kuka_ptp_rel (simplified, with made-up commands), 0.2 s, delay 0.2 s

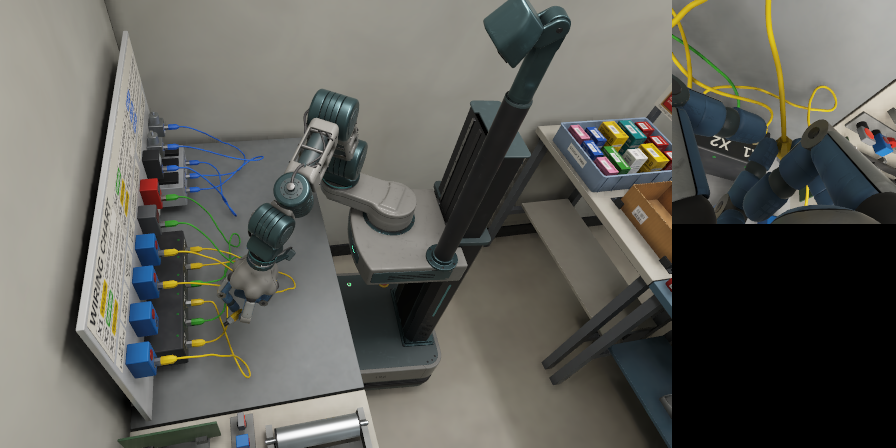R joints 28 -91 23 92 14 50 -32, 475 319 976, 26 16 -95, 9 98 19, 33, tips 0 -31 128, -24 0 98, 0 21 154, -21 0 154. Torso joints 570. Base. Camera 414 835 1916, -15 -62 -77, -99 12 10

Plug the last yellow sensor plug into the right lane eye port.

PTP_REL {A1 -2.56, A2 2.23, A3 2.41, A4 -4.49, A5 5.70, A6 0.96, A7 2.82}
GRIP(18.4)
